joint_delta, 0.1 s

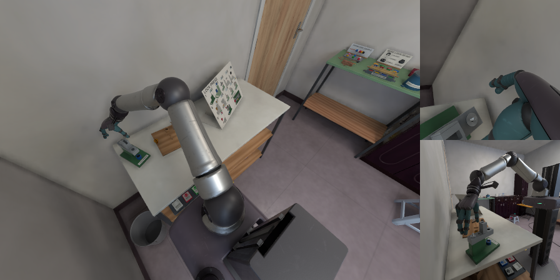R joints 11 58 31 66 3 33 -52, 711 162 162, 2 2 -100, 64 76 3, 96, tips 15 -11 123, 23 106 124, 6 102 126, -10 40 66, -22 40 59. Torso joints 727. Base. Camera 0 106 804, 46 -39 -80, -65 -76 0

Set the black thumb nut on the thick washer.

Rt500502500i500498500m500501500r500500500l500500500
